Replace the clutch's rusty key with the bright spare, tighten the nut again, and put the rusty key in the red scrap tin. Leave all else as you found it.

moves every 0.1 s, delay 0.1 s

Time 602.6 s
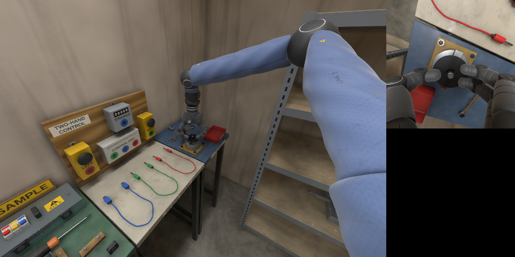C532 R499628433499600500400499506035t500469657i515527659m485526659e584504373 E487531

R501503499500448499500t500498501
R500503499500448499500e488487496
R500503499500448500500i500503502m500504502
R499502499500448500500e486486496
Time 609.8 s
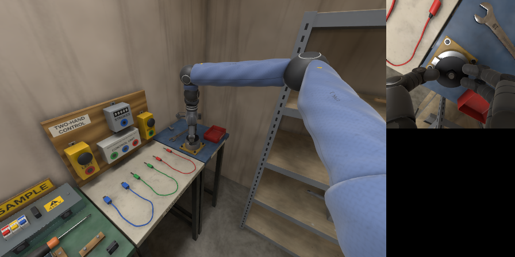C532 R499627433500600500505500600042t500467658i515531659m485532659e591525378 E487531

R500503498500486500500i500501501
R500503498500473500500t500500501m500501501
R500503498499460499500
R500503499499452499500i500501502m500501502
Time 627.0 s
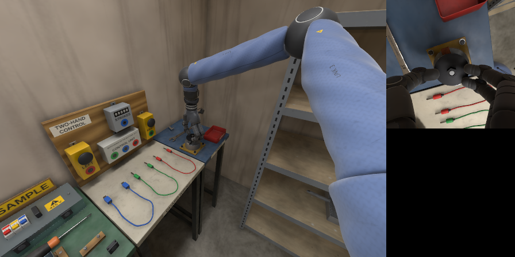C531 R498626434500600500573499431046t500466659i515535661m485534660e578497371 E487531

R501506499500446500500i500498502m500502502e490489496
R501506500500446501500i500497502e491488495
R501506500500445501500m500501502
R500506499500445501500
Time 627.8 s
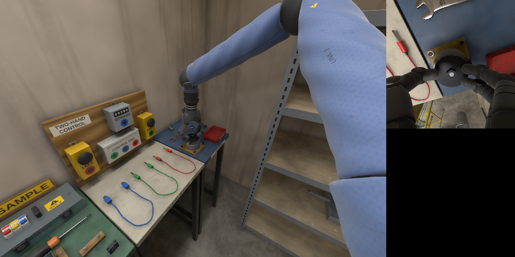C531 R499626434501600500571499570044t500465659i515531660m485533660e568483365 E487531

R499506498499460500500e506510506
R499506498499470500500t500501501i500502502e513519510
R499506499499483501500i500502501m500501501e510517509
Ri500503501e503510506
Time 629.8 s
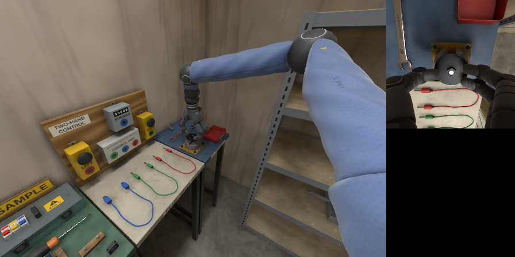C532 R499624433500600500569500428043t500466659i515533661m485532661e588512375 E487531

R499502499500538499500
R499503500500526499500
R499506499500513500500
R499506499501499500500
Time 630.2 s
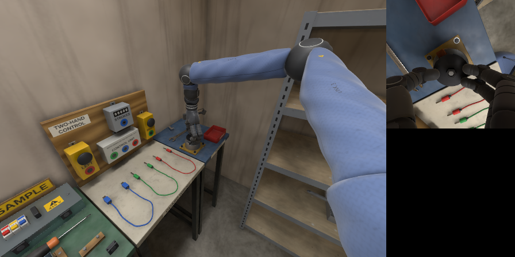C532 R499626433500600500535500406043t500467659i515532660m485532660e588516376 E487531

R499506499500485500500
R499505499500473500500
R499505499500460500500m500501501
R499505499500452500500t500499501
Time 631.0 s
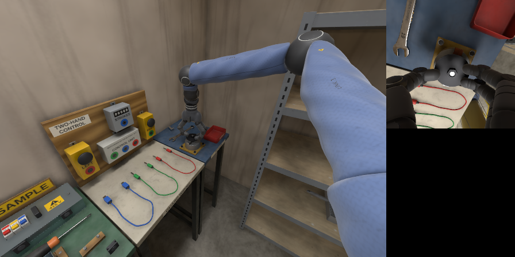C532 R498626434500600500599500487041t500468658i515532659m485531659e585509375 E487531

R500504498500448500500
R500505498499448500500t500497502i500501502m500503502
R500505498499448500500
R500505499499447500500t500497502e492487496
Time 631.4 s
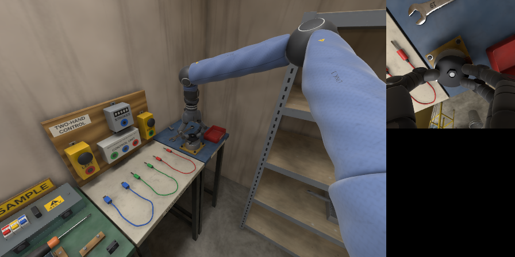C532 R499626433500600500582500558041t500467658i515531659m485531659e583503373 E487531

R500505498500451500500i500502503m500503503
R499505498500460500500t500497502i500503503m500504503
R500505498499473500500e490490497
R500505499499486500500i500504503e491493498
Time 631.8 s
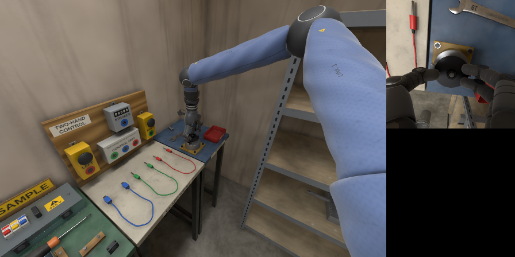C532 R499626433500600500538500593042t500466658i515530660m485531660e579497371 E487531

Rt500497502
Ri500505503m500505503
hold
R500502499500504500500
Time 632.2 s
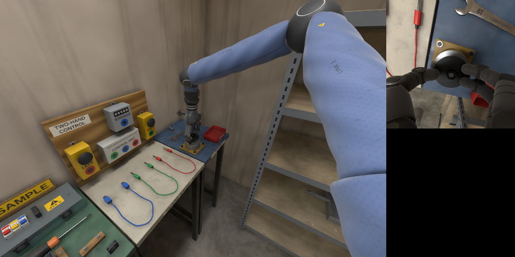C532 R499625434500600500535500594042t500466658i515530660m485531660e579495370 E487531

R500497499500514500500t500498502i500506503
R500494499500527500500m500505502
R500495499500540500500t500501500
R500497498500549500500t500502499i500499499m500499499
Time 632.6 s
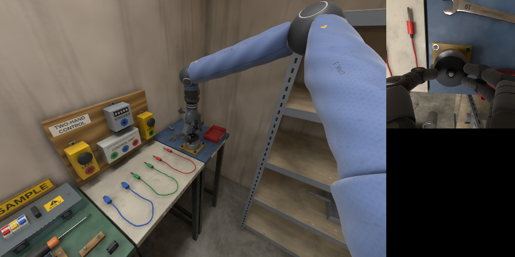C532 R499624433500600500567500575049t500464660i515536663m485536662e582498370 E487531

R499498498500552500500i500497498m500497498
R499498499500552500500m500496498e505517507
R499499499500551500500t500501499
R499499498500550500500i500499499
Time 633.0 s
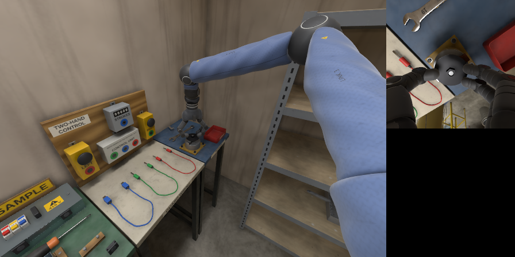C532 R499624433500600500600500508044t500466659i515533661m485533660e585505373 E487531

R500499498500549499500
R499498499501549499500e502514505
R498499499501550500500
R499499499500550500500
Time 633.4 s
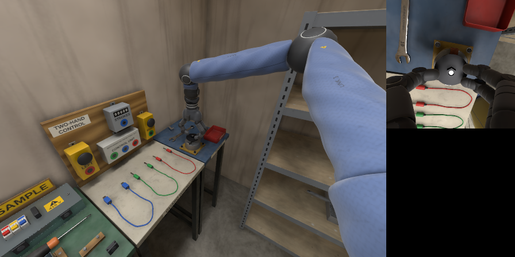C532 R499624433500600500579500439043t500467658i515532660m485532660e587511375 E487531

R500499499500550500500e502514504
R499499499500548500500
R499499499500540500500e497500501
R500501500500529499500e492489498
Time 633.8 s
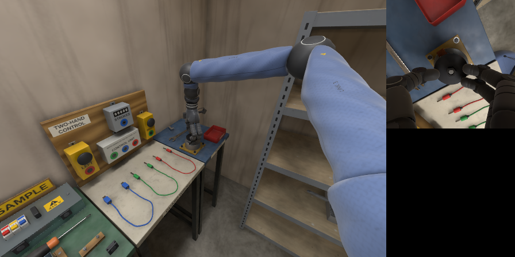C532 R499624433500600500529500404043t500467658i515532660m485532660e588514376 E487531

R499499500501516499500
hold
hold
hold
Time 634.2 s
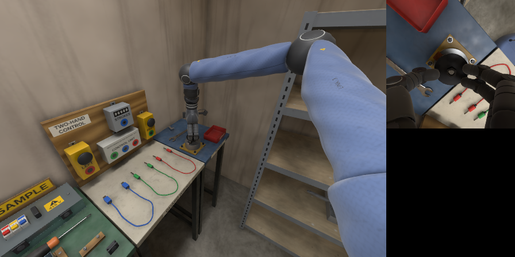C532 R499624434500600500509500400043t500467658i515532660m485532660e587511375 E487531

hold
hold
R499499499t500506500i500495500m500495500
R499500499
Ri500495500m500495500
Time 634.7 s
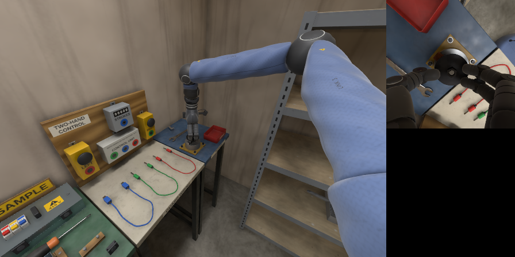C532 R499625434500600500510500400036t500471658i515529660m485529660e587511375 E487531

Rt500503500i500495500m500495500
Ri500495500m500495500
Rt500502500i500495500m500495500
Rt500503500i500495500m500495500
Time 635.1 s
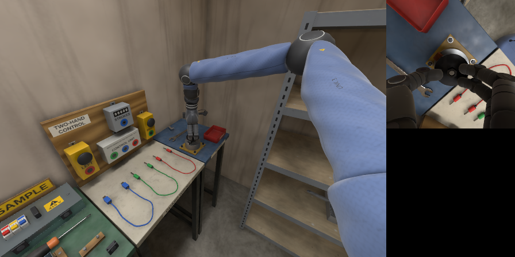C532 R499625434500600500510500400028t500474659i515524660m485523660e587511375 E487531

Rt500503500i500495500m500495500
Rt500503500i500495500m500495500
Rt500504500i500495500m500495500
Rt500504500i500495500m500495500
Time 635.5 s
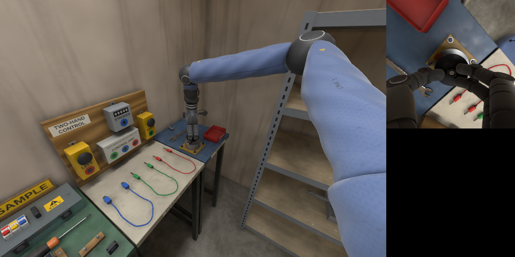C532 R499625434500600500510500400018t500477659i515518660m485518660e587511375 E487531

Rt500504500i500495500m500495500
Rt500504500i500499500m500495500
Rt500504500i500501500m500495500
Rt500505500m500495500
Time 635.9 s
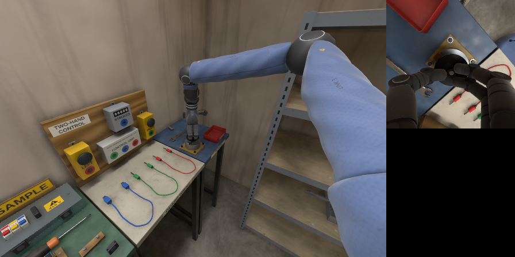C532 R499625434500600500510500400010t500482659i515516660m485512660e587511375 E487531

R499499499500498500500t500505500m500495500
R499499498500489500500t500502498i500496499m500498499e497497500
R499498498500477500500t500508494i500490495m500494495
R499499498500464500500t500514489i500485492m500489492
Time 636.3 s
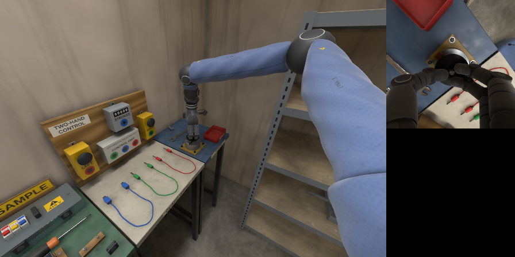C532 R499625434500600500526500403006t500484658i515516660m485509659e586510374 E487531

R499499498499455500500t500515490
R499499498499450500500t500516491i500484492m500492497e491488497
R499499498500449500500t500516490i500482491m500496500
R499499498500449500500t500517490i500481490
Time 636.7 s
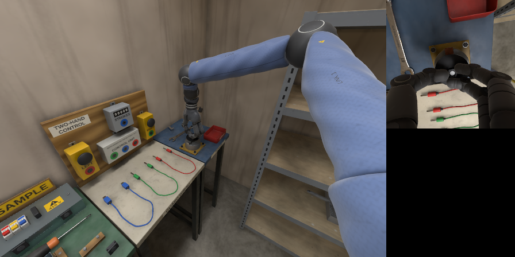C532 R499625434500600500582499443002t500485658i515517661m485503656e583504373 E487531

R500499498500450500500t500517489i500479489m500495499e492487496
R500499498500449501500
R500500498500448501500
R500500499500448500500e489486495
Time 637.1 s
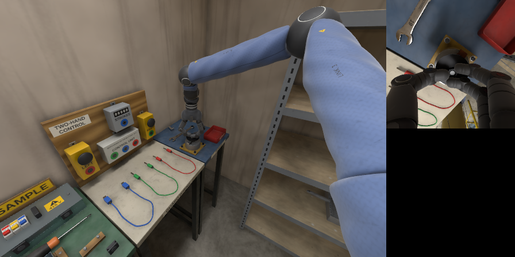C532 R499625433500600500599500515001t500486659i515517661m485502657e580497371 E487531

R500500499500447500500t500518488i500479488m500497500
R500500500499450500500
R500500500499459500500e498501501
R499499500500471500500
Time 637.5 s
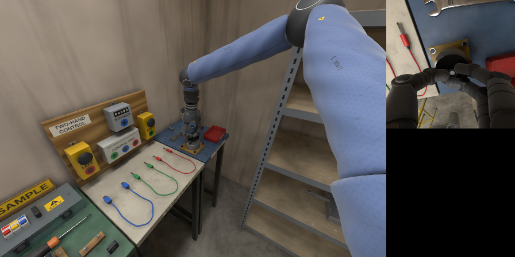C532 R499625433501600500566499575001t500486659i515517661m485502657e577492369 E487531

R499498501500485501500i500478486m500498500
R499495501
R498491501500500500500
R498486502
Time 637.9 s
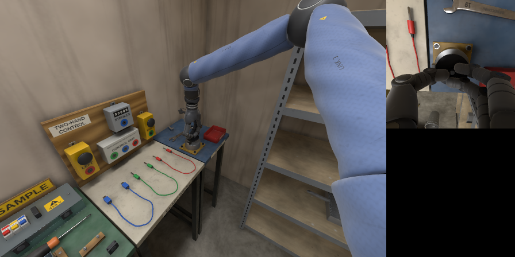C532 R499624432500600500555500583001t500486659i515516662m485502657e577491368 E487531

R499483505500502500500
R501482512500505500500t500518487m500499501
R503486522500508500500
R506491531500511500500i500477484
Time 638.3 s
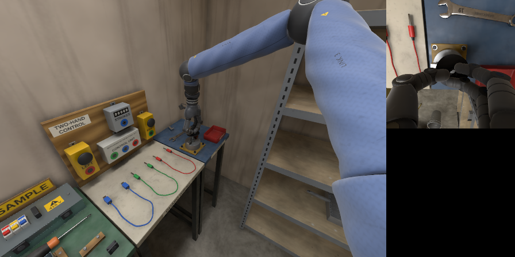C532 R500618438500600500560500580000t500487659i515517662m485502657e576490367 E487531

R508495542501514500500
R509499547501516499500e482525515
R509506546501516499500i500478484m500500502e483537520
R508512540501516500500
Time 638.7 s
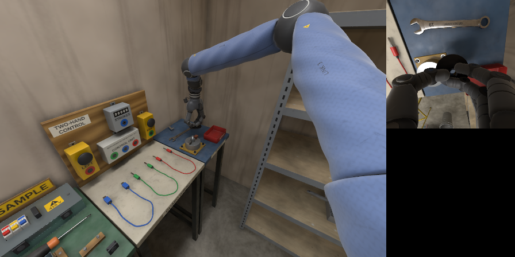C532 R504618457500600499576500565000t500487659i515517662m485502657e570499373 E487531

R507520532501515500500
R504525523501513499500
R502529514501509499500
R501531508501506500500m500501503
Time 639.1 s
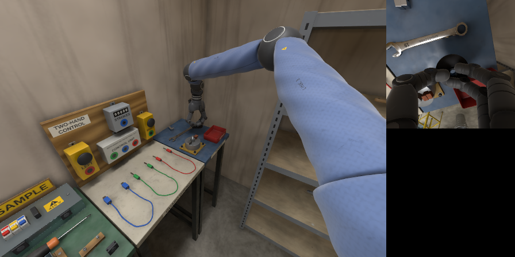C532 R506629468500600499587500550000t500487659i515517662m485502658e564511378 E487531

R501528503501504500500
R500523500
R499516499
R499510499i500477483m500502504
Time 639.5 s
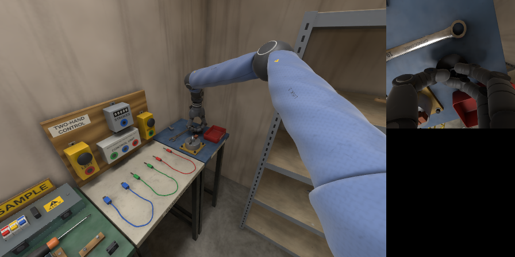C532 R506640469500600499588500547000t500487659i515517662m485502658e564518380 E487531

R500505498501500500500
R500503498
hold
hold
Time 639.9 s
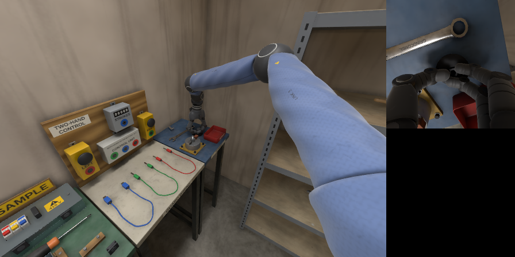C532 R506642469500600500588500547000t500487659i515517661m485501659e565519381 E487531

R499500499
hold
Rt500511492i500484490m500503502
R499501499t500503498i500496498m500501500
Rt500499500i500501500
Rt500497500i500502500m500503500
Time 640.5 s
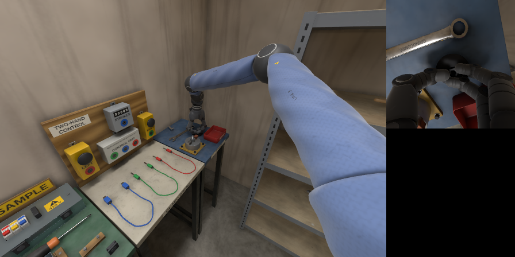C532 R506642470500600500588500547000t500487659i515518661m485501658e564519381 E487531

R500501498t500496500i500504500m500504500
Rt500494500i500506500m500509501
R500498499t500488500i500514499m500520501
R499494499t500482501i500521505m500529501
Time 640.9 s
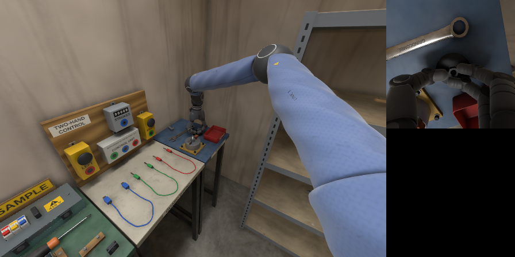C532 R506643469500600500588500547015t500480659i515524661m485509658e565519380 E487531

R499489498t500486501i500513502m500525501
R499483497500502500500i500504499m500515502
R499477495500506500500i500495496m500505501
R499470492500511500500t500499500
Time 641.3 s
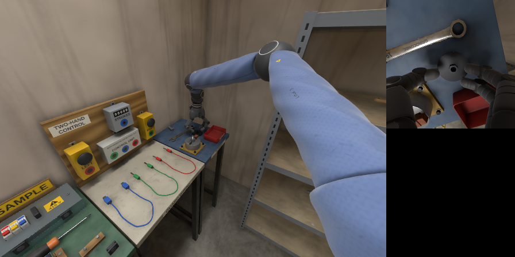C532 R506637469500600500590500544046t500466660i515535661m485533660e566516379 E487531

R498466487500518500500t500500499
R497466479500527500500
R497472471500533499500
R497479464500537500500
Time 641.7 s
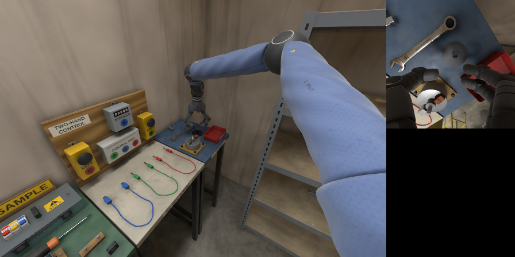C532 R506623461500600501600500509044t500466659i515533660m485533660e574510377 E487531

R496488460499538500500
R496495460499536500500e522503497
R495498464499532500500e513494495
R496499472499523500500e508494496
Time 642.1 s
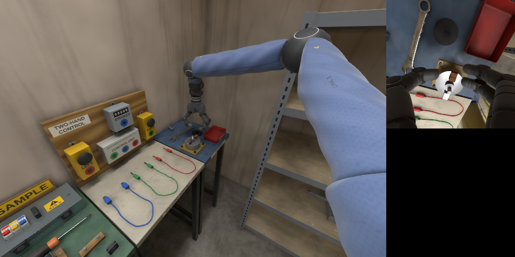C532 R504621445500600501590500457044t500466659i515533660m485533660e584508374 E487531

R497498481499514500500e505500499
R499500491499507500500e502504501
R500500497
hold
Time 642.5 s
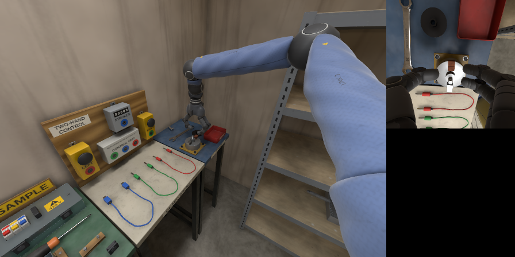C532 R504621441500600500584500446044t500466659i515533660m485533660e586507373 E487531

hold
R500501499t500507500i500495500m500495500
R500504499
R501509499i500495500m500495500
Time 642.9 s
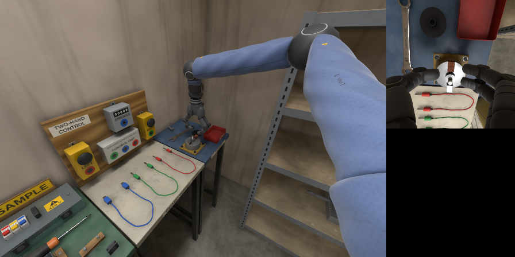C532 R504622441500600500584500446037t500471659i515529660m485530660e586508374 E487531

R501513499t500503500i500495500m500495500
R501515499t500502500i500495500m500495500
R500515499t500502500i500495500m500495500
R500512499t500503500i500495500m500495500
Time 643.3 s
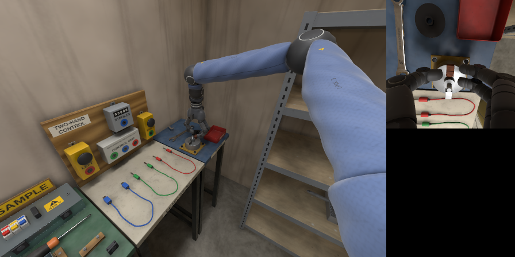C532 R505628441500600500584500446028t500474659i515524660m485524660e587512375 E487531

R499509498t500503500i500495500m500495500
R499505498t500503500i500495500m500495500
R499503499t500504500i500495500m500495500
Rt500504500i500495500m500495500
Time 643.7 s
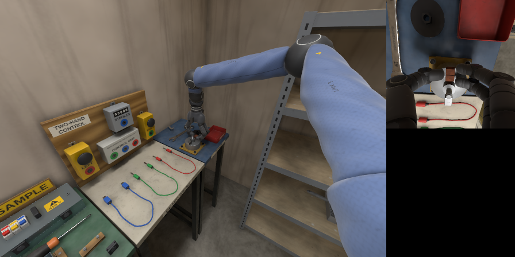C532 R505632441500600500584500446019t500477659i515518660m485518660e587514376 E487531

Rt500504499i500495500m500495500
Rt500504499i500501500m500501500
Rt500506496i500495497m500495497
Rt500513492i500489494m500489494
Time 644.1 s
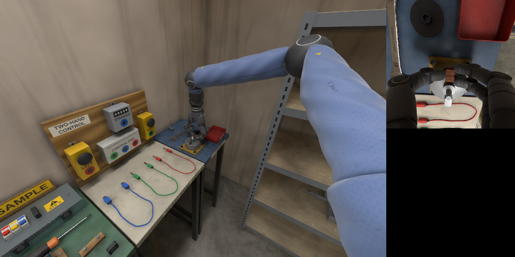C532 R505632441500600500584500446014t500480659i515517660m485517660e587514376 E487531

Rt500518488i500483491m500483491
hold
Rt500518490i500484492m500483492
Ri500484492m500484492
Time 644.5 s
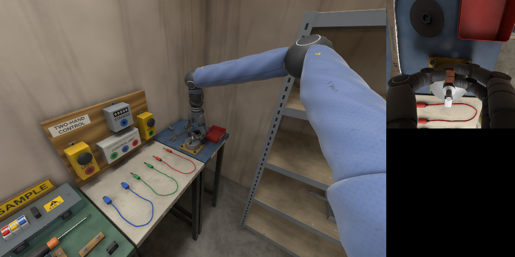C532 R505632441500600500584500446011t500481658i515515659m485515659e587514376 E487531

hold
R499496499t500518489
R499494499
R499491499
R499488498
R499485498
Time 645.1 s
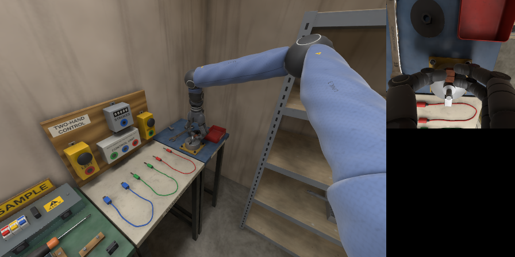C532 R505631440500600500584500446011t500482658i515515660m485515660e587513375 E487531

R499483499
R499479499500501500500
R498479500500504500500
R494482503500512500500
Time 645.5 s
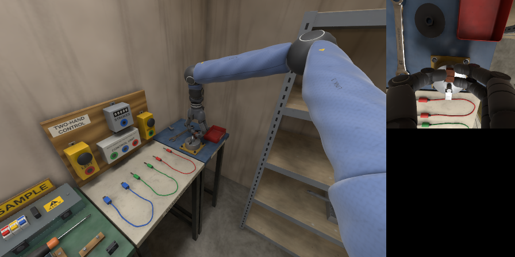C532 R505624441500600500583500445011t500482658i515515660m485515660e587510374 E487531

R489488507500521500500
R483495512500533500500e477509508
R478497515500543499500
R474498517500550499500
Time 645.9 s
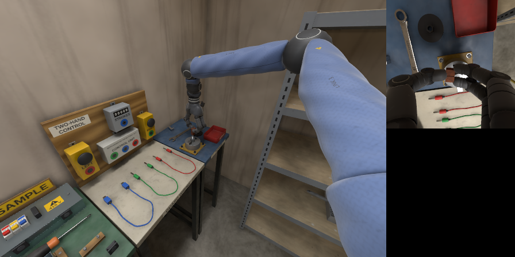C532 R499620445500600500557500418011t500482658i515515660m485515660e579512377 E487531

R474498518501553500500e467519512
R476503516501549500500e465505506
R479507514501543500500e463492501
R485513510501532500500e469496501
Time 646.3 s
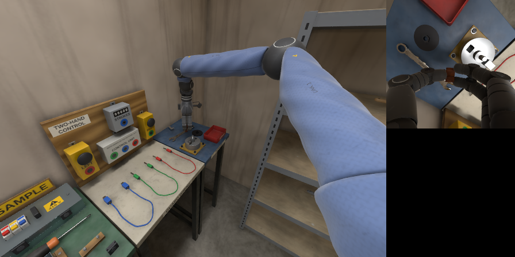C532 R489622452500600499488499401011t500482658i515515660m485515660e565513378 E487531

R490519506501521500500i500483490e481509504
R496524502501511500500
R499524501
R499519499
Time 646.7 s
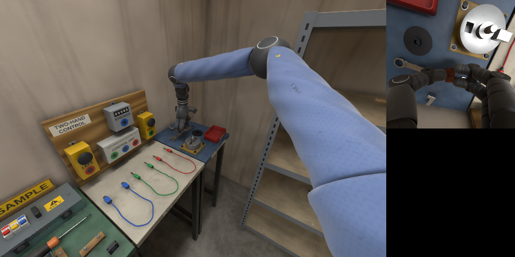C532 R486631455500600499461500408011t500482658i515515660m485515660e561517380 E487531

R499512498
R499505498
R500502498
hold
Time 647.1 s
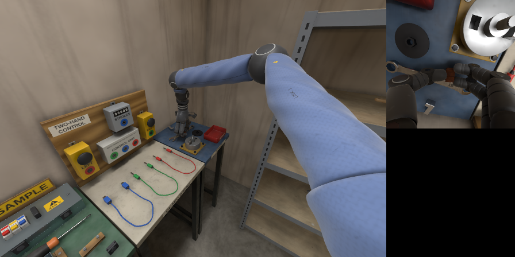C532 R485636455500600500461500408011t500482658i515515660m485515660e561520381 E487531

hold
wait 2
R499499499t500513493i500487493m500487493
R499500499t500505498i500495498m500495498
Rt500499500i500501500m500501500
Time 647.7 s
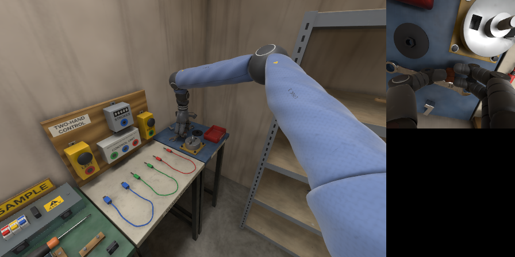C532 R486637455500600500461500408011t500481658i515515660m485515660e561520381 E487531

Rt500498500i500502500m500502500
Rt500497499i500503500m500503500
R499498499t500497500i500504500m500504500
R499496499t500488501i500514500m500513500
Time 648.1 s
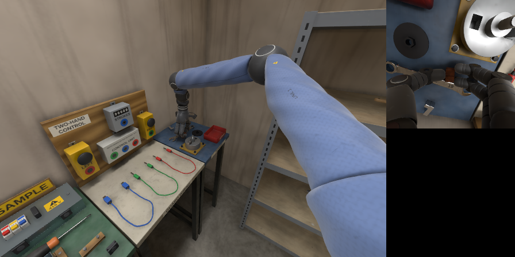C532 R486637455500600500461500408017t500478658i515518660m485518660e561520381 E487531

R499492498t500485501i500516500m500516500
R499487499t500489501
R498484500500501500500
R495481504500503500500
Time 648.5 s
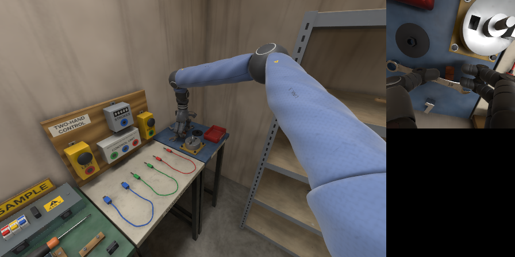C532 R485633455500600500461500408046t500464660i515533660m485533660e561518380 E487531

R491479509500505500500t500500499
R483481516500508500500
R477486522500511499500
R472493527501513499500
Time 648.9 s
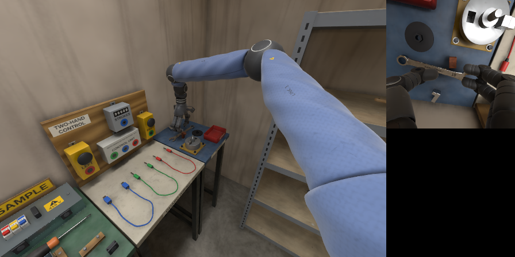C532 R480626461499600499453499412047t500464659i515534660m485534660e549518380 E487531

R470498531501515500500
R470501532502515503500
R470502530505514505500
R476504525505511506500
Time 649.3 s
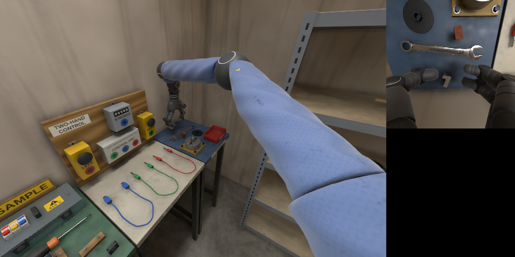C532 R468626474497600500435498424047t500464659i515534660m485534660e527528379 E487531

R482507518505509506500
R489507511504506504500
R496506505
R498503501
